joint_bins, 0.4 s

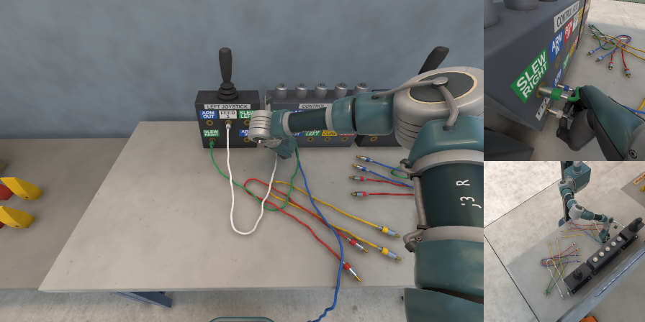R joints 104 24 -125 90 -113 78 -6, 648 -131 37, 49 15 -86, 1 -99 -17, 2, tips 18 34 107, 19 59 108, 7 44 73, -10 40 65, -21 39 58. Torso joints 659. Base. Head 0 47. Camera 134 -3 520, 68 0 -73, 0 -100 0

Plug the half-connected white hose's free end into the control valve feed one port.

128 127 129 125 129 127 125 0 129 134 123 130 122 123 128 128 126 128 128 126 129 129 126 128 128 128 128 128 128
